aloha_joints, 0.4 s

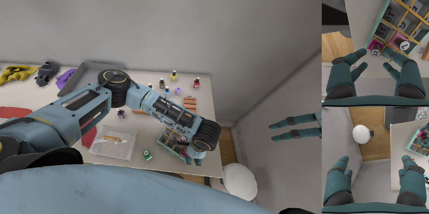R joints 135 95 -118 134 -81 106 131, 319 -366 294, 0 0 -100, 0 100 0, 112, tips 19 -66 131, 19 66 131, -19 66 131, -19 -66 131. L joints 70 1 -102 105 67 -83 -66, 262 -104 81, 0 1 -100, 99 12 0, 38, tips 19 27 131, 19 -27 131, -19 -27 131, -19 26 131. Torso joints 777. Base. Camera 119 -14 645, 51 14 -85, 23 -97 -2
[1.225, 0.014, -1.788, 1.826, 1.176, -1.442, -1.151, 0.34, 0.019, 0.027, 0.131, 0.019, -0.027, 0.131, -0.019, -0.027, 0.131, -0.019, 0.026, 0.131, 2.360, 1.664, -2.051, 2.346, -1.415, 1.847, 2.288, 1.00, 0.019, -0.066, 0.131, 0.019, 0.066, 0.131, -0.019, 0.066, 0.131, -0.019, -0.066, 0.131, 0.777, 0.000, 0.000, 0.000]

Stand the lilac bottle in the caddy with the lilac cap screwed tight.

[1.290, 0.026, -1.685, 1.905, 1.264, -1.539, -1.127, 0.34, 0.019, 0.027, 0.131, 0.019, -0.027, 0.131, -0.019, -0.027, 0.131, -0.019, 0.026, 0.131, 2.360, 1.664, -2.051, 2.347, -1.414, 1.847, 2.289, 1.00, 0.019, -0.066, 0.131, 0.019, 0.066, 0.131, -0.019, 0.066, 0.131, -0.019, -0.066, 0.131, 0.777, 0.000, 0.000, 0.001]
